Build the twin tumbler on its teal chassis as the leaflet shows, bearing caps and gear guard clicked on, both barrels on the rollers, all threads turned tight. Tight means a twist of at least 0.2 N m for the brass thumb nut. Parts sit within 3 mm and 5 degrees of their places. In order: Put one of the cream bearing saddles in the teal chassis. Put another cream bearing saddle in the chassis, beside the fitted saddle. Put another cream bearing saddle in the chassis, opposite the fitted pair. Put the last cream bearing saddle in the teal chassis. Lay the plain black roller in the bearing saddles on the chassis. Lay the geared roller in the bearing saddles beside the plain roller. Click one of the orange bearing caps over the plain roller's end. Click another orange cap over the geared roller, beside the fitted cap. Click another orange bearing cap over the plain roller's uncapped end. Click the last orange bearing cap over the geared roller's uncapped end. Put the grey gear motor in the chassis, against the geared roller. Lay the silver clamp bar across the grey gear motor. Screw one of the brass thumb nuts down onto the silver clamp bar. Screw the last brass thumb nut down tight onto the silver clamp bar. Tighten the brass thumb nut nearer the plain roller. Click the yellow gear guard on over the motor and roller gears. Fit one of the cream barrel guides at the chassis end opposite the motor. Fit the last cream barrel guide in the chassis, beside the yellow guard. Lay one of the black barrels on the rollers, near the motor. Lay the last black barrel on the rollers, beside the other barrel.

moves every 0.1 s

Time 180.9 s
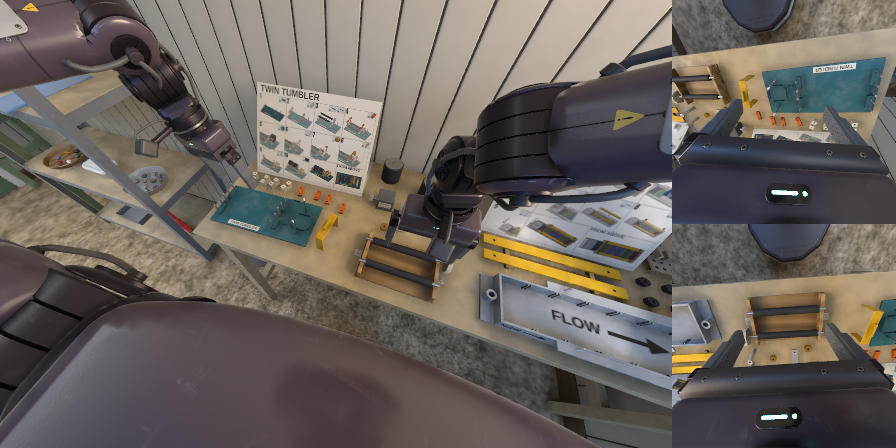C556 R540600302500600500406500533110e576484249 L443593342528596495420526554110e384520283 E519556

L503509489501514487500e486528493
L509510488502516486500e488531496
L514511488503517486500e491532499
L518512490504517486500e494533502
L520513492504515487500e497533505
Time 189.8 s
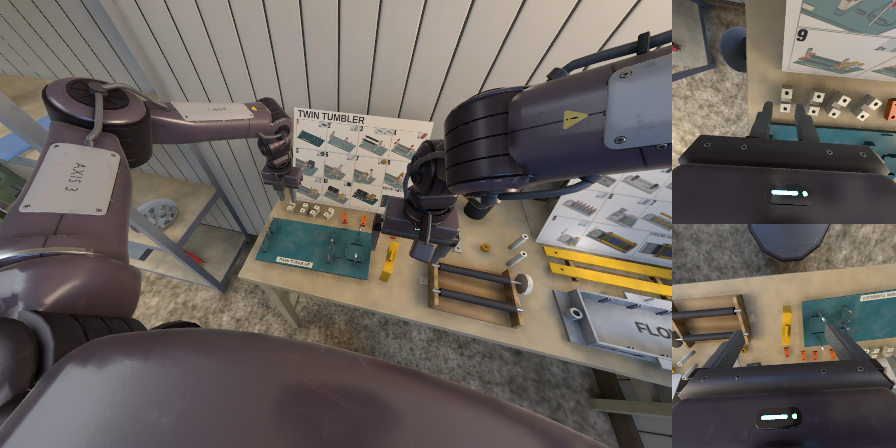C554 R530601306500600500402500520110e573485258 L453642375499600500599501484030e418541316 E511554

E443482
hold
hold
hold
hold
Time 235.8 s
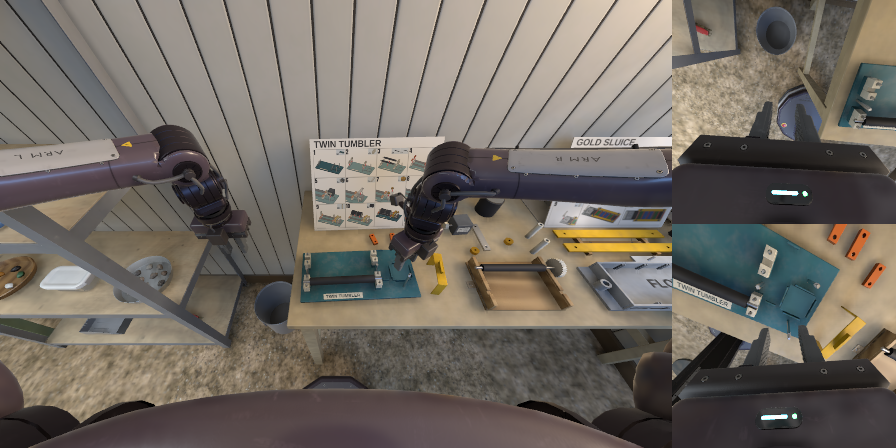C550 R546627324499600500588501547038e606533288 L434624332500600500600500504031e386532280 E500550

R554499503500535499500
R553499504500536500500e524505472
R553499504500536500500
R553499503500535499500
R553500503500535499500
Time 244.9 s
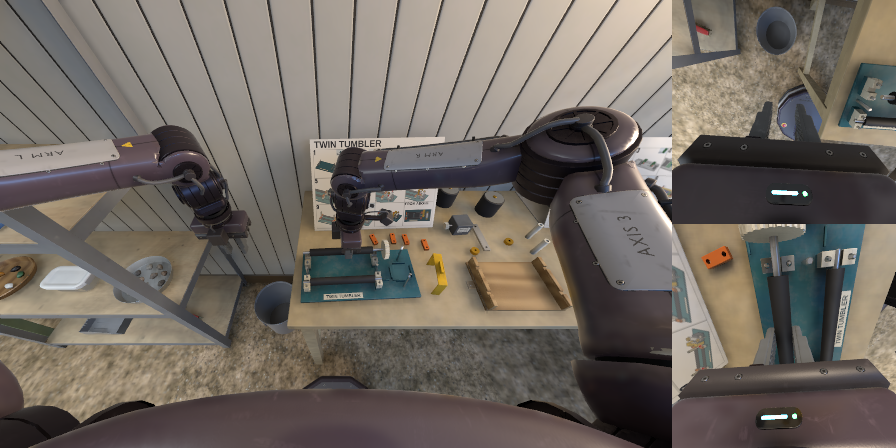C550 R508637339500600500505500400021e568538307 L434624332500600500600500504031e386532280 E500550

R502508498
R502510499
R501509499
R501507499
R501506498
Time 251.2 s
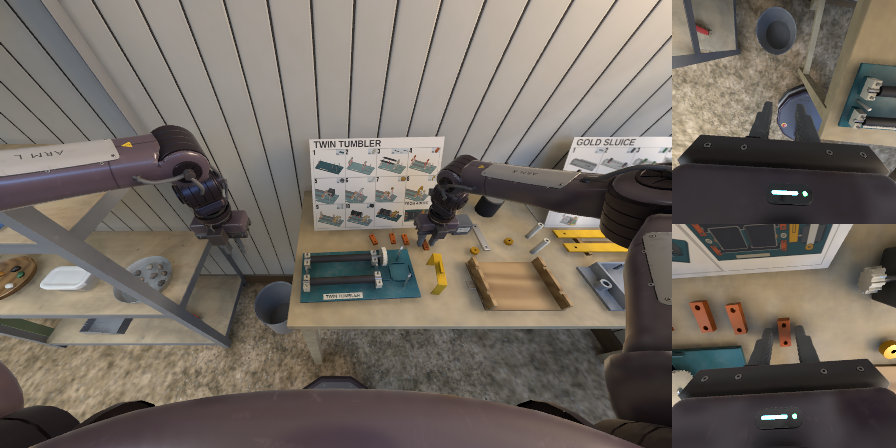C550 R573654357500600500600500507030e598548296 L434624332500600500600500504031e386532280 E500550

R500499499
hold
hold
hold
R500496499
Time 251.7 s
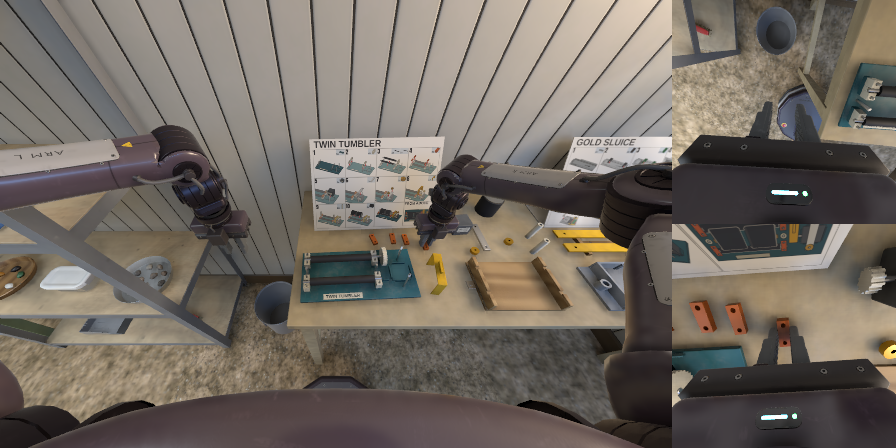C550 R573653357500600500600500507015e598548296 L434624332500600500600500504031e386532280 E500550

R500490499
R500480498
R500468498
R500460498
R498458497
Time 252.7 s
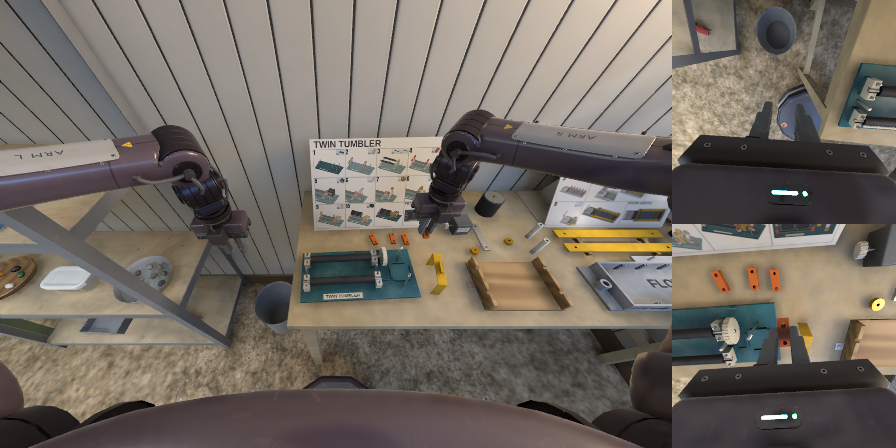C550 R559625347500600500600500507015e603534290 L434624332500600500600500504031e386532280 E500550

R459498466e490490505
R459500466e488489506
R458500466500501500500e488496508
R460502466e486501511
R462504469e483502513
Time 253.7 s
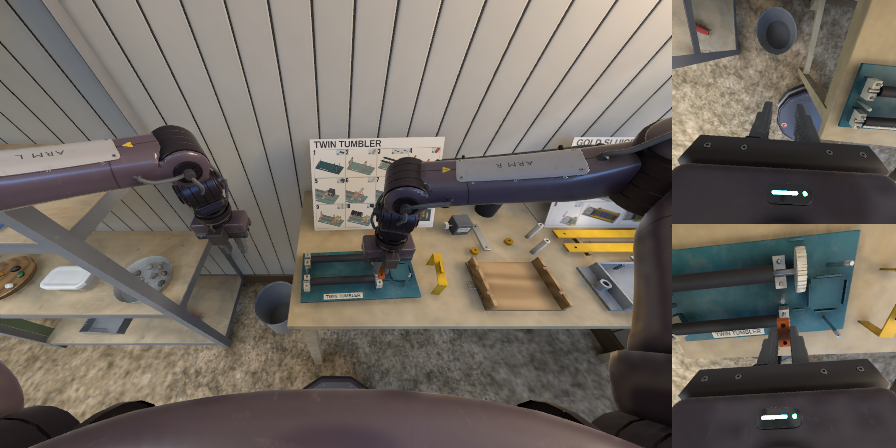C550 R528633322501600499600499505015e592535298 L434624332500600500600500504031e386532280 E500550

R501502499
hold
hold
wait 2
R502500499
hold
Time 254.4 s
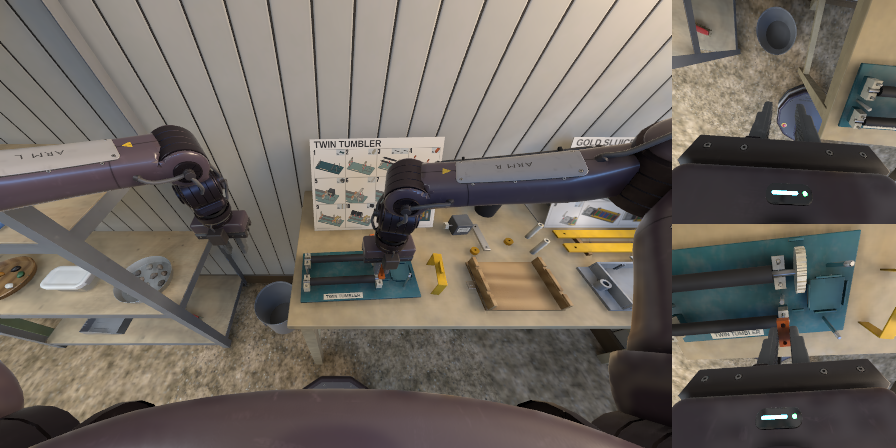C550 R529634322501600500600499505015e592535298 L434624332500600500600500504031e386532280 E500550

hold
hold
R500504499501500500500
R500510499
R500511499501500500500
R500509499
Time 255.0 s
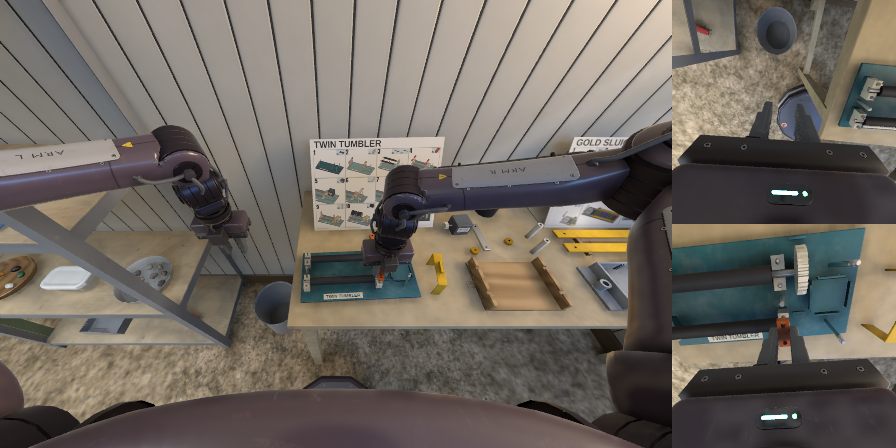C550 R529637322501600501600499505015e591537299 L434624332500600500600500504031e386532280 E500550

R500508499501500501500
R501507499
R501507498
R501507499
R500506499
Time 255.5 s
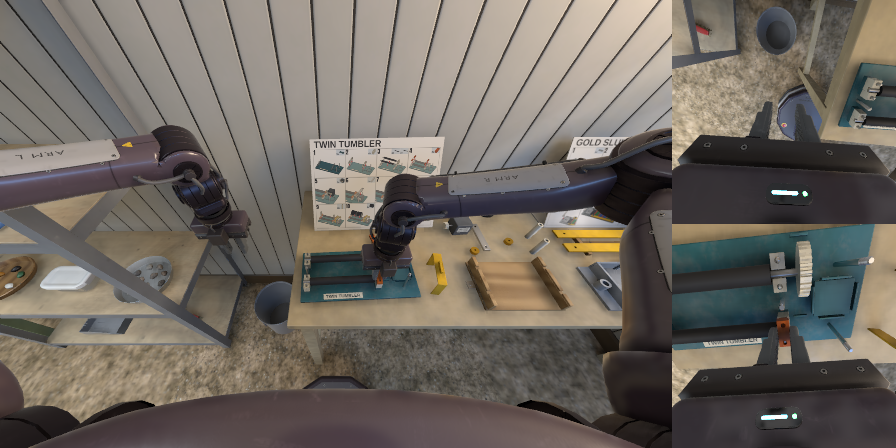C550 R529641322500600501600500505015e591540300 L434624332500600500600500504031e386532280 E500550

R500506499
R500507499
R500506499
R500502499
R500497499
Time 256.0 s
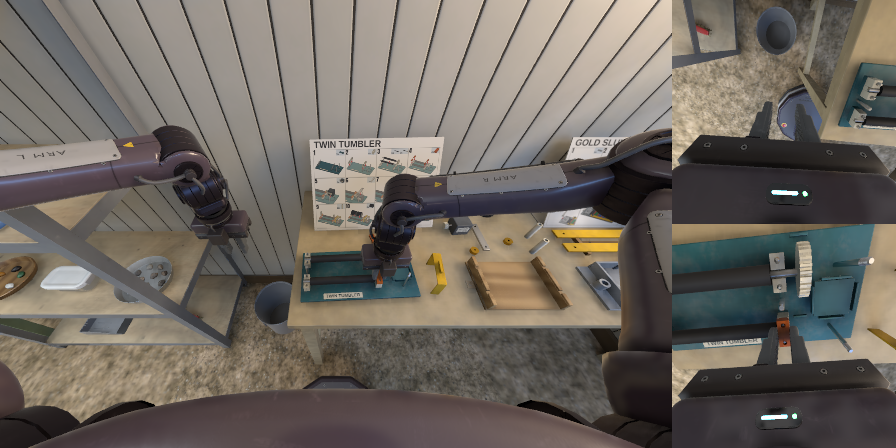C550 R528641322500600501600500505015e591540300 L434624332500600500600500504031e386532281 E500550

R500496499
hold
hold
hold
R500498499
R500499499
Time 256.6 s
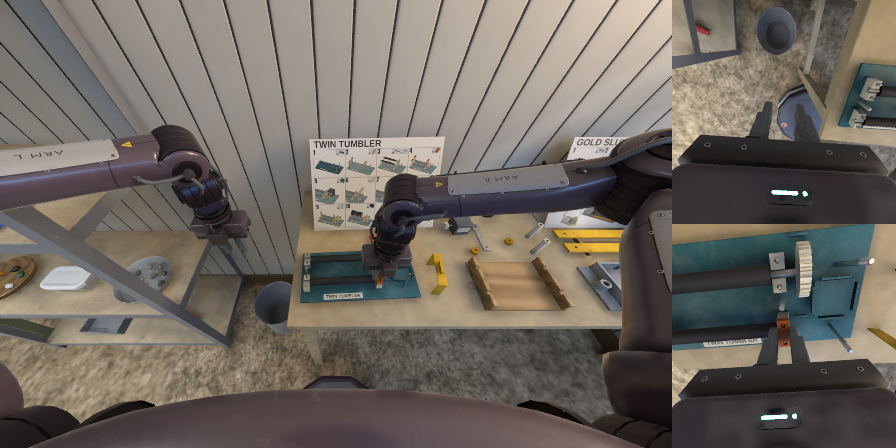C550 R528641322500600501600500505015e591540299 L434624332500600500600500504031e386532280 E500550

R500500499
hold
hold
R500500499501500500510
R500500499501500500506
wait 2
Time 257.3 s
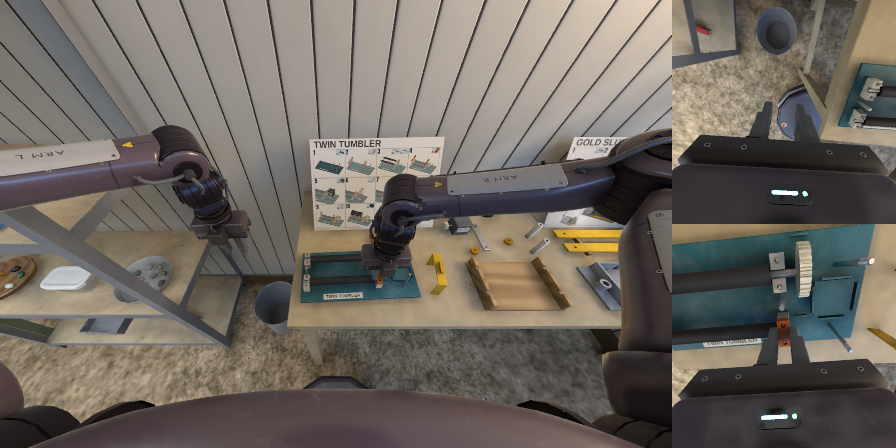C550 R528641322500600501600500505020e591540300 L434624332500600500600500504031e386532280 E500550

hold
hold
hold
hold
R501496499
R501490499
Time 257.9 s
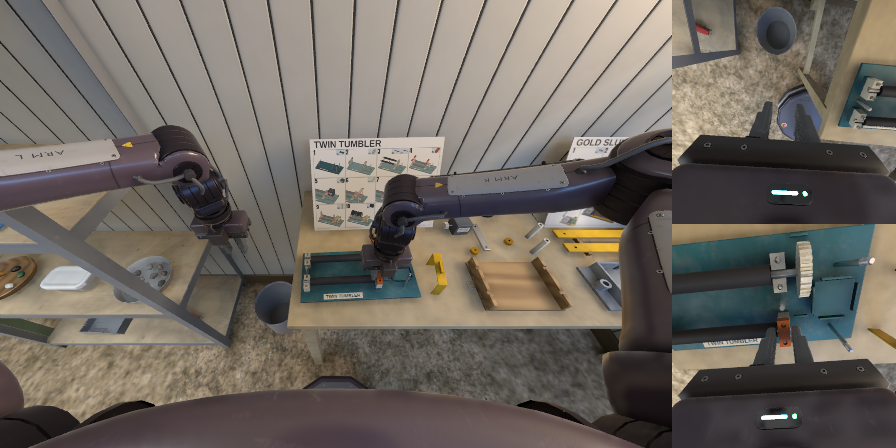C550 R528641322500600502600500505021e592539300 L434624332500600500600500504031e386532280 E500550

R503481502e501488497
R506472507e504483494
R512472516
R520479526499499500500
R526488535
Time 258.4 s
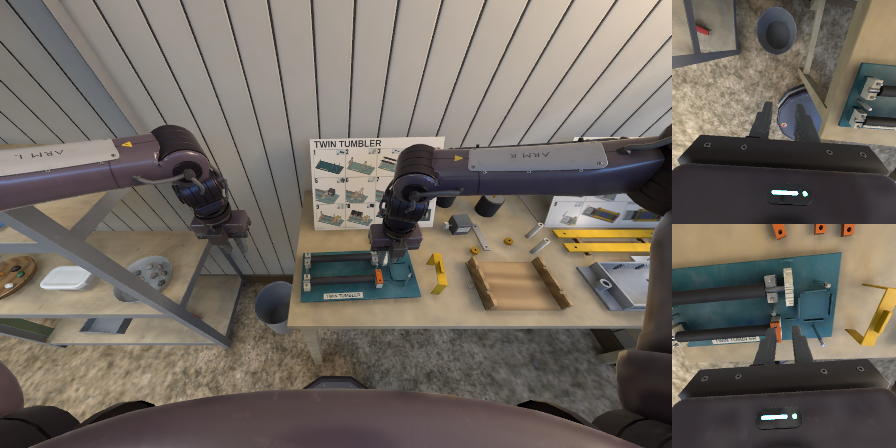C550 R534628330500600501600500506021e595532296 L434624332500600500600500504031e386532281 E500550

R530496539
R532499541500499500500
R531500541500498500500
R529502540e488501508
R527507537500499499500
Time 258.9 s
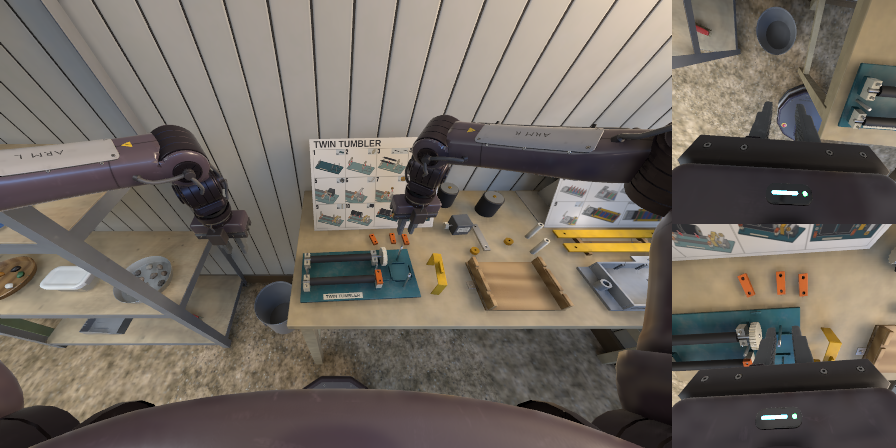C550 R550628352500600500600500508021e593533297 L434624332500600500600500504031e386532280 E500550

R522515530
R515526519
R509531510
R504529503
R501523499
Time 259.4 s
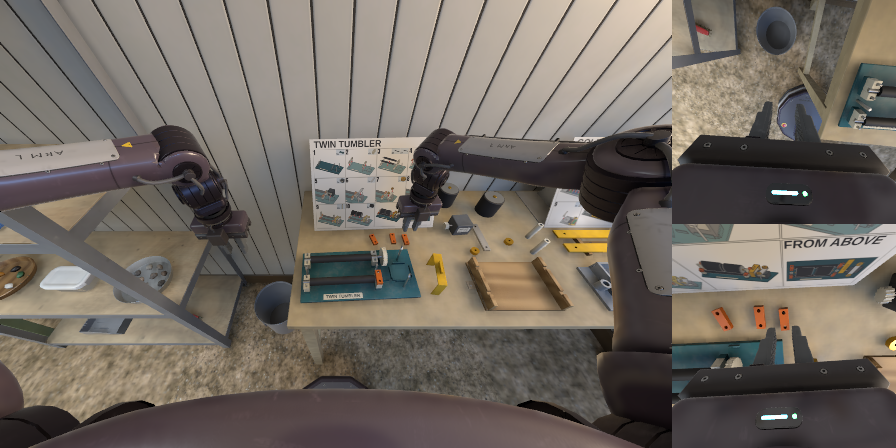C550 R558642363501600500600500509021e588541301 L434624331500600500600500504031e386532280 E500550

R499515498
R500508499
hold
hold
hold
hold
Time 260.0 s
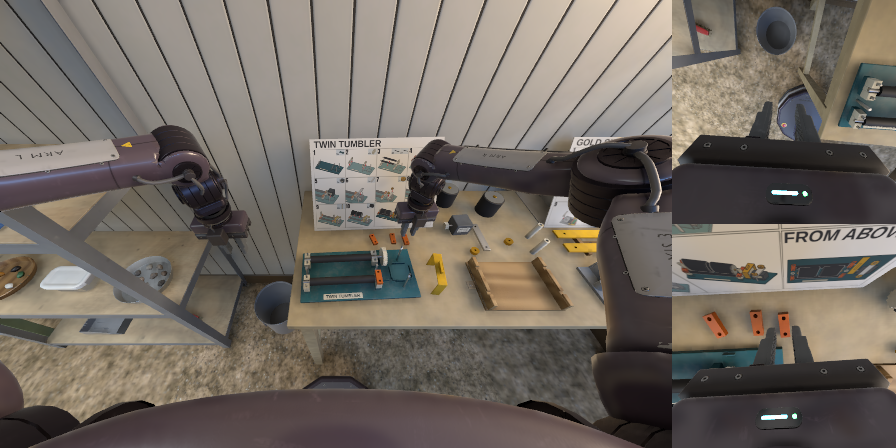C550 R558647363501600500600499508021e587543302 L434624332500600500600500504031e386532280 E500550

R500502498500499501509
R500505498
R501507498
R501507498
R501507498
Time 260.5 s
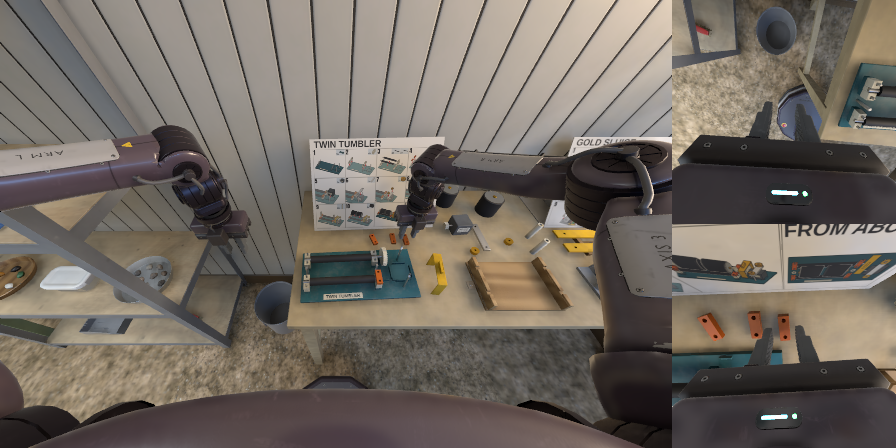C550 R558650362500600500600500509030e587545302 L434624332500600500600500504031e386532280 E500550

R501507498
R501507499
R500507499
R500504498
hold
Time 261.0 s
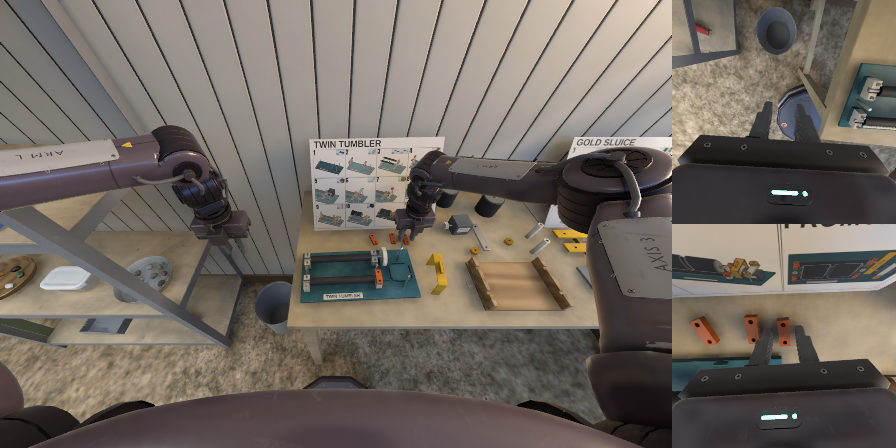C550 R558653362500600500600500509030e587547303 L434624332500600500600500504031e386532280 E500550

hold
hold
hold
R500499499500499500470
hold
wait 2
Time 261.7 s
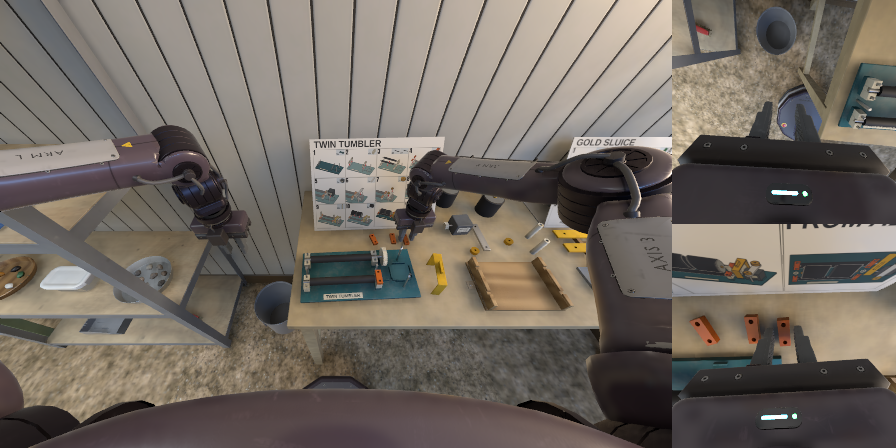C550 R558653362500600500599500510019e587547303 L434624332500600500600500504031e386532280 E500550

hold
hold
R501496499
R501491498
R500481498
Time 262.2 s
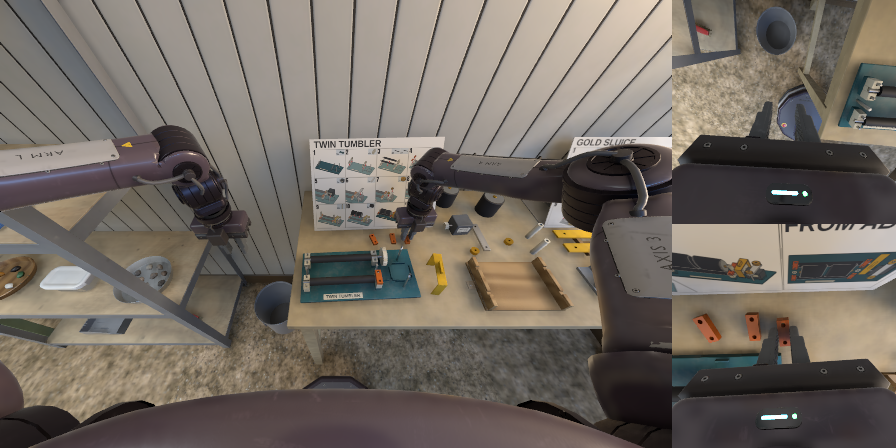C550 R558651362500600500599500510015e587546302 L434624332500600500600500504031e386532280 E500550

R500469499
R498461498
R496459495e500477496
R489464490500501500500
R479472483
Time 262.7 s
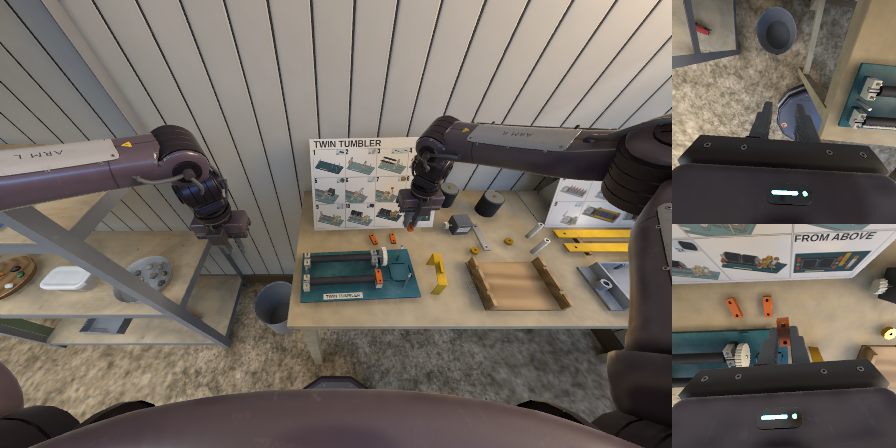C550 R554631360500600501600500509015e590535299 L434624332500600500600500504031e386532280 E500550

R470483476500501500500
R463493470499502500500
R461499469499502500500
R461501470500502500500
R467504474
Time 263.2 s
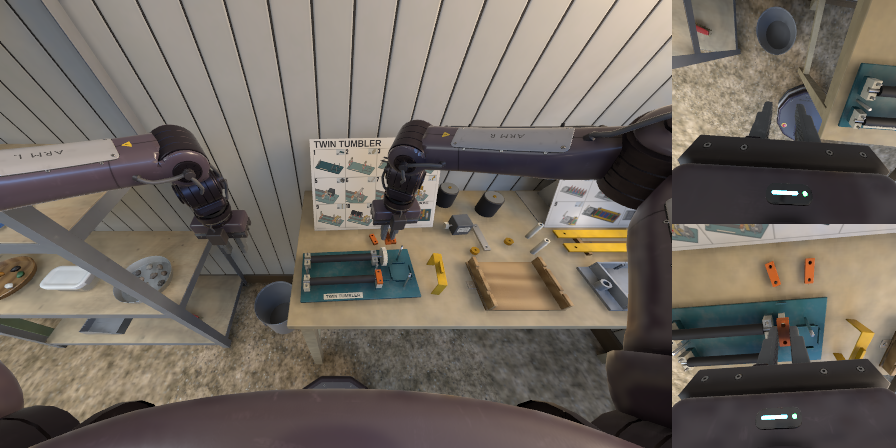C550 R534628344500600500600500506015e588533300 L434624332500600500600500504031e386532280 E500550

R476509480500501500500
R485512487
R493511493
R498507497
hold
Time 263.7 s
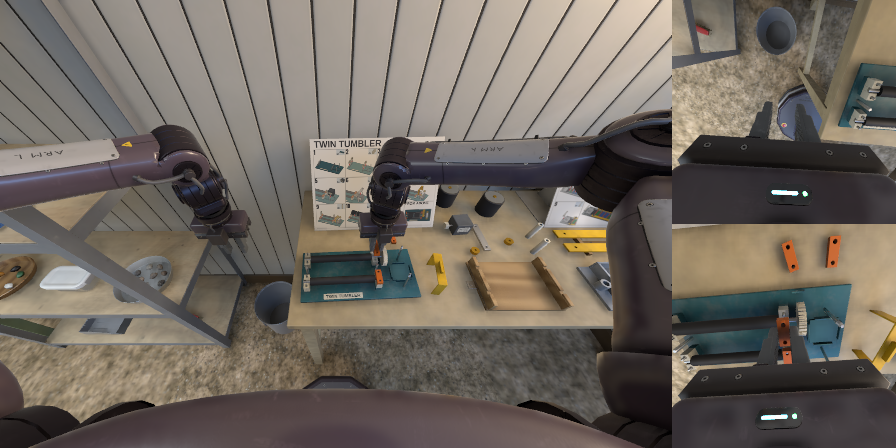C550 R527633339500600500600500505015e585536302 L434624332500600500600500504031e386532280 E500550

hold
hold
R501504499
R501510500
R502511500500501500500e495504503
R501509499
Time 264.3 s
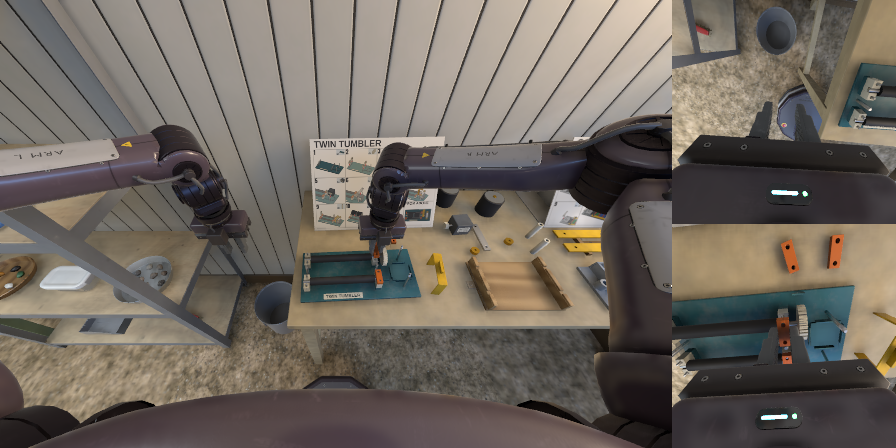C550 R528637340500600500600500505015e585538303 L434624332500600500600500504031e386532280 E500550

R500507499
R501507498501500500500
R501507499
R501507499
R501506499
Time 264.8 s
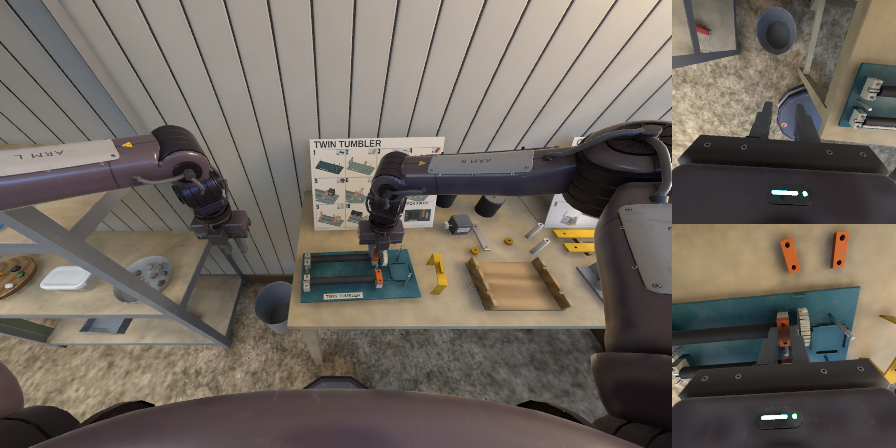C550 R528641340500600501600500505015e584540303 L434624332500600500600500504031e386532280 E500550

R501506499
R501507499
R501506499
R501501499
R501497499
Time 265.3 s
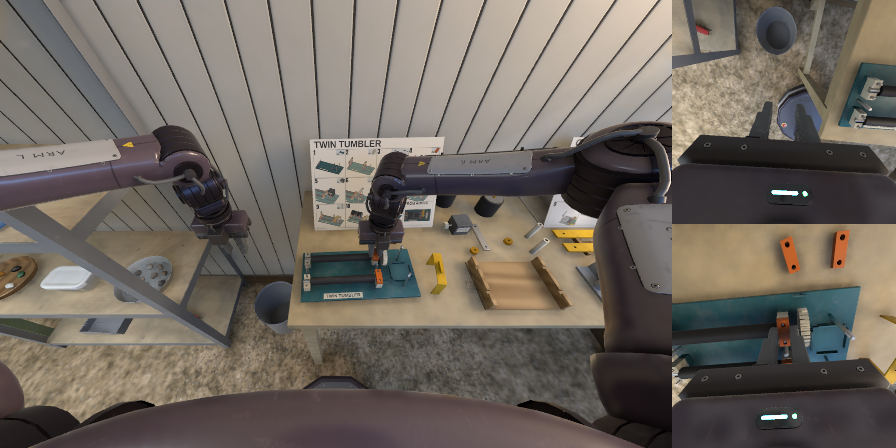C550 R528641340500600501600500505015e584540304 L434624332500600500600500504031e386532281 E500550

R501496499
hold
hold
hold
R501498499
R500499499
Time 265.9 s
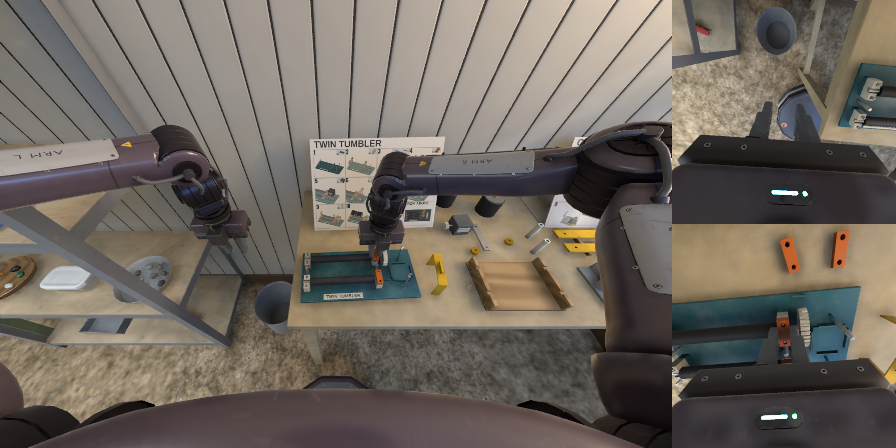C550 R528641339500600501600500505015e585540303 L434624332500600500600500504031e386532280 E500550

hold
hold
R501499499500500500510
R501499499500500500506
hold
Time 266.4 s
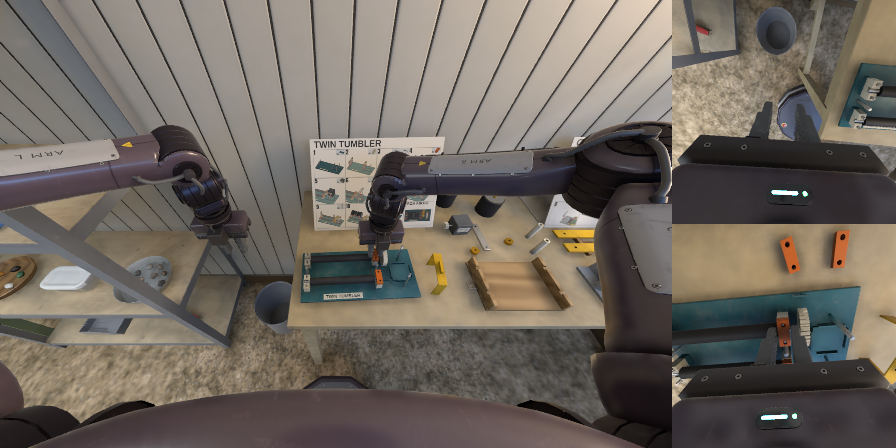C550 R528641340500600500600500505025e584540303 L434624332500600500600500504031e386532280 E500550

hold
R501500499
hold
R501499499
R501493499
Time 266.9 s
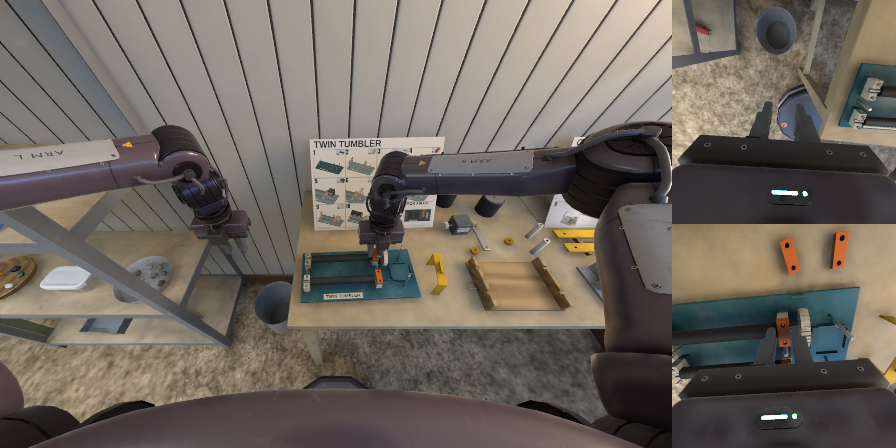C550 R528641340500600500600500505021e584540303 L434624332500600500600500504031e386532280 E500550

R501485500
R506476504
R512470511
R520476523
R528486533
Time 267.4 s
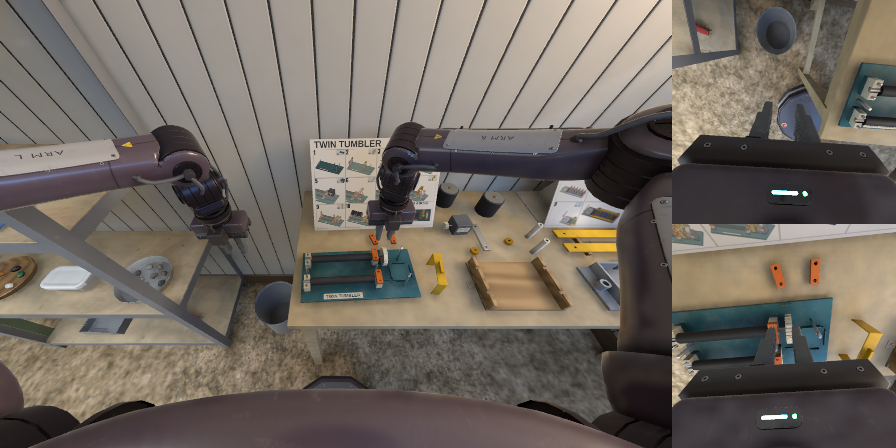C550 R535629348500600501600500505021e587534301 L434624332500600500600500504031e386532280 E500550

R531497537499501500500e493499503
R530507536e489505506
R524519527e488513508
R516528516e489518508
R508531507e491520507
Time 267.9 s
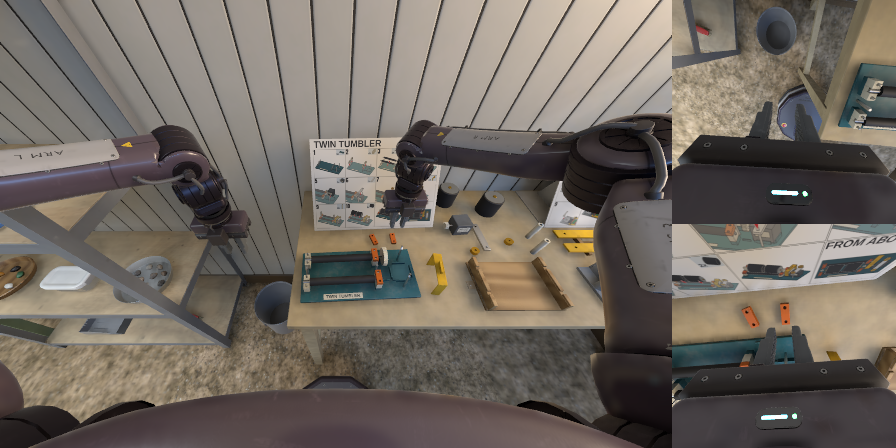C550 R547638363500600499600500504021e582538303 L434624331500600500600500504031e386532280 E500550

R502529501e491517506
R501522499e494514504
R500513499e495510503
hold
R500500499
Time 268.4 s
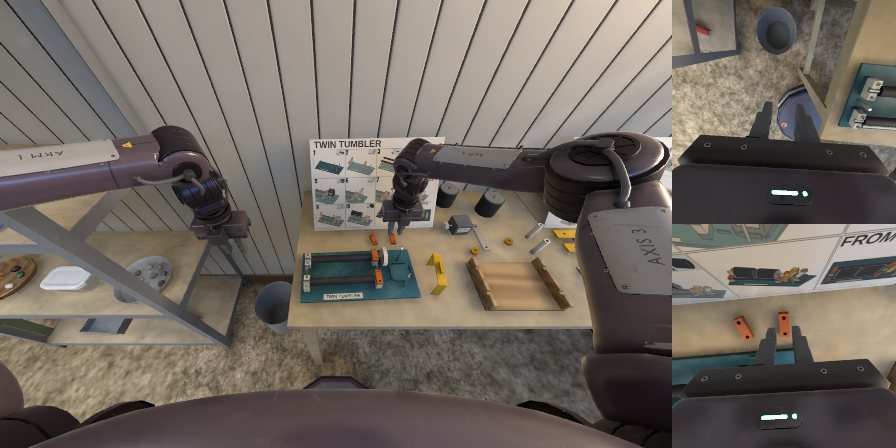C550 R547646364500600500600500504021e581544305 L434624332500600500600500504031e386532280 E500550

hold
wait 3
R501503498500500500509
R501506498
R501507498
R501507498501501500500
